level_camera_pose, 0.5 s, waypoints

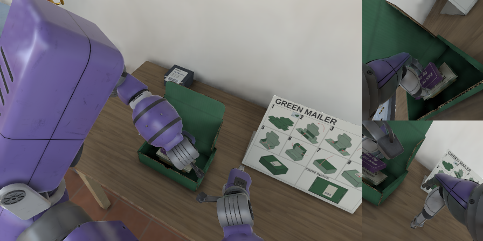R 199 672 281, 8 98 16, 44 -17 88, 96, tips 15 -12 123, 24 104 125, 6 106 125, -10 40 66. L 32 696 427, -34 92 18, -48 -1 -88, 50, tips 14 -14 124, 23 -79 125, 6 -79 125, -10 -43 56. Base. Camera 788, 5 77 64, 100 -6 0
R550668320508598516544483588096t500500500i500500500m500500500r500500500 L508674357466592518452499412050t500500500i500500500m500500500r500500500 B500500500

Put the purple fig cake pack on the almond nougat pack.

R550668320508599515544483588096t501500500i500502499m500501501 L508684358467593518452500412035t503461488i499518497m499522493
